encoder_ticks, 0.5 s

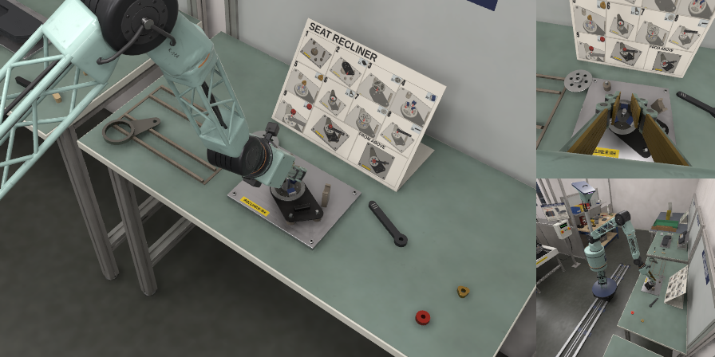R joints 43 54 109 157 25 10, 754 -602 967, 57 -31 -76, -47 -88 0, 27. Torso joints 294. Base. Camera -339 -709 2242, 63 10 -77, 16 -99 0
2539,2667,3291,3832,2329,2160,27,294,0,0,2048

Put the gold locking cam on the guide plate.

2601,2620,3297,3751,2328,2213,49,294,0,0,2048
